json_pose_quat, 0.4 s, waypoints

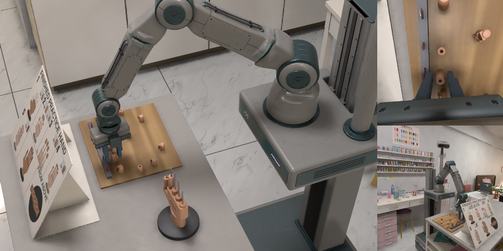R 571 -156 36, 1 0 -100, -100 -9 -1, 28. Base. Camera 796 1143 1470, -24 -66 -71, -93 35 -1
{"arm": {"position": [0.571, -0.156, 0.036], "rotation": [0.003, -0.738, 0.675, -0.003], "gripper": 0.028}, "base": [0.000, 0.000, 0.000]}

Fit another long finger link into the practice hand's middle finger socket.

{"arm": {"gripper": 0.012}}
